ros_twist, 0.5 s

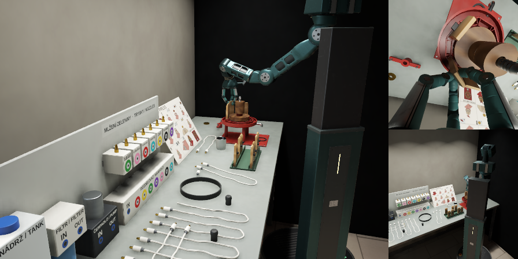R 464 333 215, -12 -2 -99, -81 59 9, 5, tips 0 -6 150, 17 10 152, -7 4 148. Base. Camera -1422 967 637, 94 -20 -29, -21 -98 -1

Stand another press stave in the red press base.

twist: {linear: {x: 0.001, y: 0.001, z: -0.023}, angular: {x: 0.00, y: 0.00, z: 0.00}}
gripper: {position: 0.006}
thumb: {thumb_x: 0.000, thumb_y: 0.000, thumb_z: 0.000}
index: {index_x: 0.000, index_y: 0.000, index_z: 0.000}
middle: {middle_x: 0.000, middle_y: 0.000, middle_z: 0.000}
cmd_vel: {linear: {x: 0.000, y: 0.000}, angular: {z: 0.000}}
